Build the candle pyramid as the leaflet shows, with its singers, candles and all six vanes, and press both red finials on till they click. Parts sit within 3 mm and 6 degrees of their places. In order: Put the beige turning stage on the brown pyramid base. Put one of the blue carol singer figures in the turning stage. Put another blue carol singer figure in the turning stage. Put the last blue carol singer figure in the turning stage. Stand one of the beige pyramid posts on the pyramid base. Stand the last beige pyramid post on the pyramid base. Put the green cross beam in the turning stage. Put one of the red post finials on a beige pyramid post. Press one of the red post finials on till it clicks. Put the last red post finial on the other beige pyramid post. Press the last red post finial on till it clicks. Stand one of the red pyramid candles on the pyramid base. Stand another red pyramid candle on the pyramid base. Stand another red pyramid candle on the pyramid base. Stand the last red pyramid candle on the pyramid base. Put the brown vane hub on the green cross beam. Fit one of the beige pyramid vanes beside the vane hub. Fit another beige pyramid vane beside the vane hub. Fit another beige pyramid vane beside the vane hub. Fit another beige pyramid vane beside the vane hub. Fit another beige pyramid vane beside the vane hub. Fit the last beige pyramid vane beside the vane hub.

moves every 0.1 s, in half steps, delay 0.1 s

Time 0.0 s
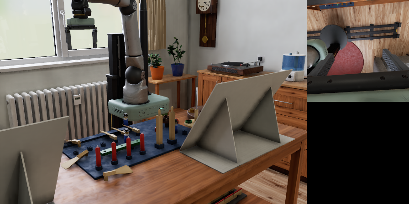C516 R422526574500600500423500436110e466477652

hold
B500497500
B500488500
B500475500
B500463500
B500454499
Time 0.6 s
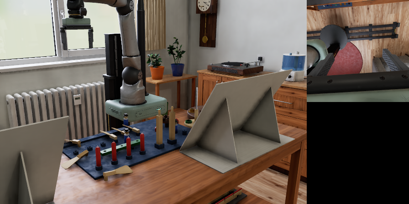C516 R414526567500600500423500436110e458477646

B500447499
B500441500
B500438500
B500437500
B500440499
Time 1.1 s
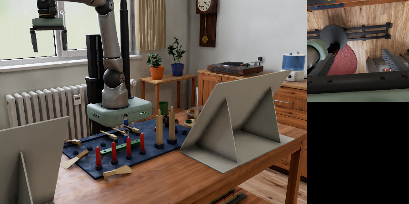C516 R388526546500600500423500436110e433477625

B500444499
B500451500
B500460500
B500470500
B500481500
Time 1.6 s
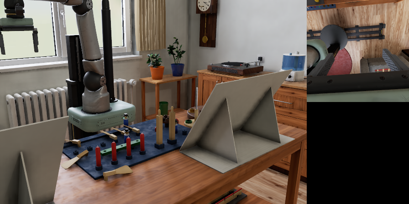C516 R369526530500600500423500436110e413477608

B500492500
hold
hold
hold
hold
